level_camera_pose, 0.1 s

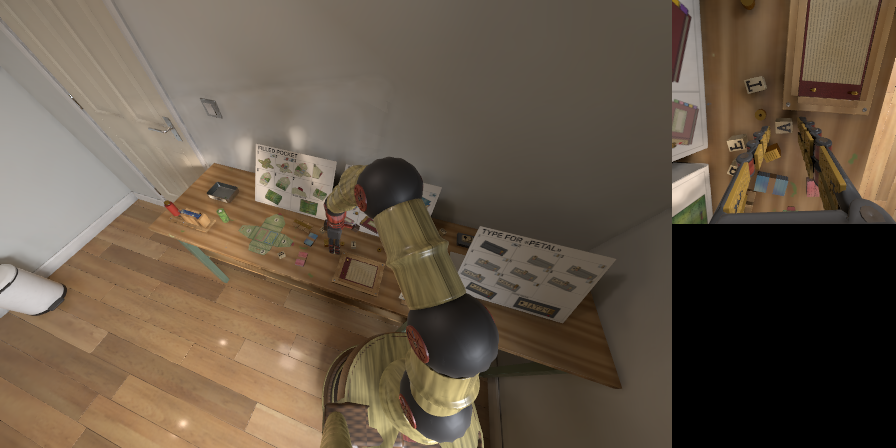R 2 874 512, 0 100 -1, -21 0 -98, 45. Base. Camera 927, 0 81 59, 100 0 0
R501719378500600499479500402045 B500500500

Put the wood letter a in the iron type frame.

R501722378
